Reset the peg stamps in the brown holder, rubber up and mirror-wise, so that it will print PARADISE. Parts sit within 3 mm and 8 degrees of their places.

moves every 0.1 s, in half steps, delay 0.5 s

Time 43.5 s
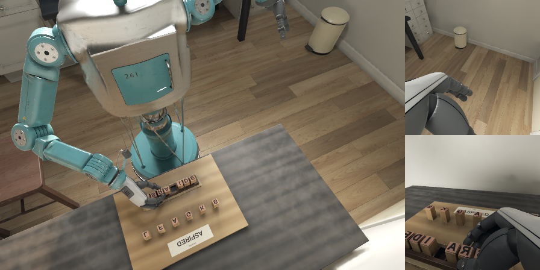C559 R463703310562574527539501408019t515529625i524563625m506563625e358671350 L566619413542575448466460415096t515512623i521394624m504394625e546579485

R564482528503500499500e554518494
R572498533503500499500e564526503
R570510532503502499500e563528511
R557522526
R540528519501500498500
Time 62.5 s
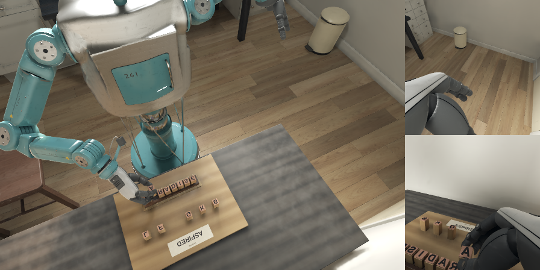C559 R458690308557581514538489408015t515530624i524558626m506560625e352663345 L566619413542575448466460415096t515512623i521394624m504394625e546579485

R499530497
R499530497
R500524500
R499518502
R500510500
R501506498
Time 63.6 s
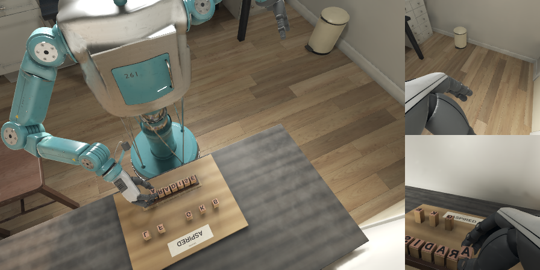C559 R458698308557581512532491406015t515530624i524558626m506560625e353667349 L566619413542575448466460415096t515512623i521394624m504394625e546579485

R496520492518500497500
R497520489522500496500
R497514491518500497500
R499508496511500497500
R499504497
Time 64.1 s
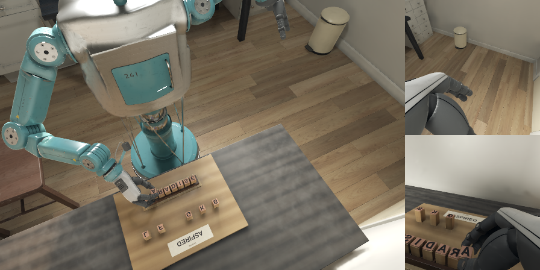C559 R458699308558580513532492406014t515530624i524558626m506561625e353667349 L566619414542575448466460415096t515512623i521394624m504394625e546579485

hold
R500500500
Rt504520494m500492497
hold
hold
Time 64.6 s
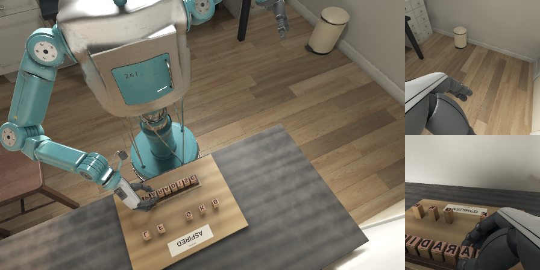C559 R458703307560576525532506406014t515530624i524558626m506561625e354666347 L566619413542575448466460415096t515512623i521394624m504394625e546579485

R500500500502502501500t501510497i498494498m500496498e500496494
Rt499500500i500499500m499500500
Rt500499500i500501500m500501500
Rt500499500i500502500m500502500
R500498500t500499500i500502500m500502500
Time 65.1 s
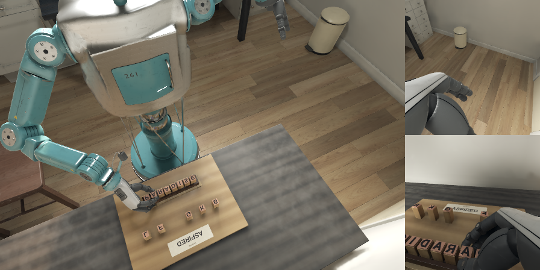C559 R458703307560576525532506406015t515530625i525558626m506560625e353666347 L566619413542575448466460415096t515512623i521394624m504394625e546579485

R500494500t500498500i500503500m500503500
R500488500t500493500i500511500m500508500
R500478500t500488500i500516499m500513500
R498462499t500485500i499518499m500516500
R493446502t500485500i499516500m500515500
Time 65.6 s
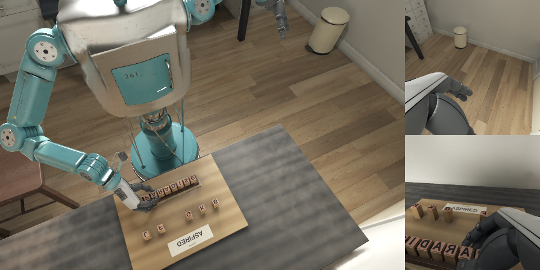C559 R458703307560576526531507405019t515527625i524560626m506562625e353665346 L566619413542575448466460415096t515512623i521394624m504394625e546579485

R475434507t500492500i500510500
R453424510
R431422514m500502500
R419428519
R416440522
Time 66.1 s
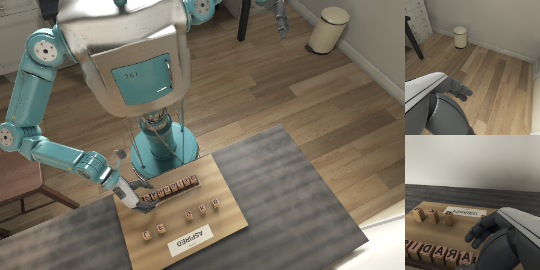C559 R458698307560576525531507405044t515516625i524576626m506575626e353664345 L566619413542575448466460415096t515512623i521394624m504394625e546579485

R421454519
R441472515
R461486511
R480496504
hold
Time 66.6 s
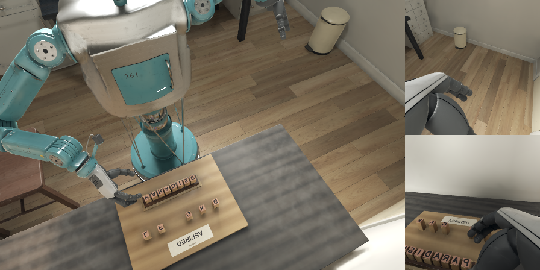C559 R444680310560576525531506405062t515508625i524586626m507585625e339650346 L566619413542575448466460415096t515512623i521394624m504394625e546579485

hold
hold
hold
hold
hold
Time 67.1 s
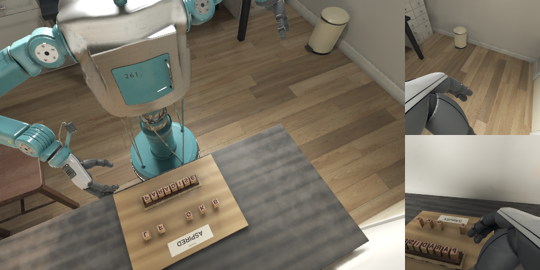C559 R430672313560576525531507405062t515508625i524586626m507585625e326631352 L566619413542575448466460415096t515512623i521394624m504394625e546579485

hold
hold
hold
hold
hold
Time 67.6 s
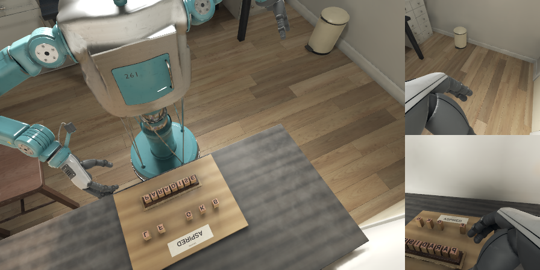C559 R430673313560576526531507405062t515508625i524586626m507585625e326631352 L566619413542575448466460415096t515512623i521394624m504394625e546579485

hold
hold
hold
hold
hold
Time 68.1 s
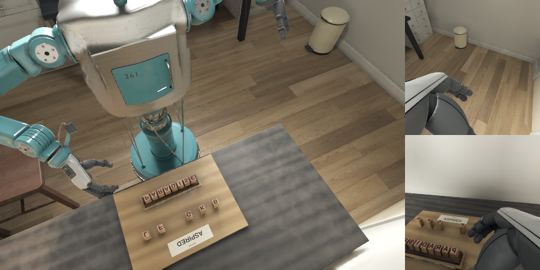C559 R430673313560576526531507405062t515508625i524586626m507585625e326631352 L566619413542575448466460415096t515512623i521394624m504394625e546579485

done
